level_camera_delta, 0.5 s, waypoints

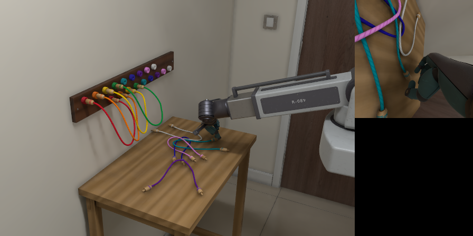R 181 758 1468, 56 82 16, -37 7 93, 9, tips 18 28 104, 18 68 105, 6 36 87, -9 32 78, -18 32 70. Base. Camera 784, 0 42 91, 100 -1 0

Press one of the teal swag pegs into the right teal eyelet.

R499521503510497477496t500503500i500494499m500501500r500499500l500500501 B500500500
